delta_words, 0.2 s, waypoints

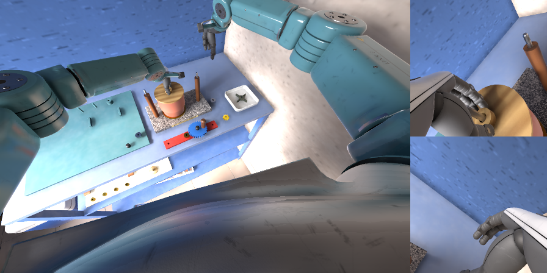R 20 367 620, 0 100 0, -29 0 96, 55, tips 15 12 124, 23 82 125, 7 82 125. L -166 460 493, 1 100 2, 21 2 -98, 23, tips 15 -26 124, 24 -64 126, 6 -64 125. Base. Camera 625, 0 88 48, 100 0 0

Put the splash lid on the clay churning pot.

R right 1 down 18 near 17 ccw 1 open 1t500500500i500500500m500500500 L down 1 tipaway 0 close 15t500490497i499506498m500504498 B500500500
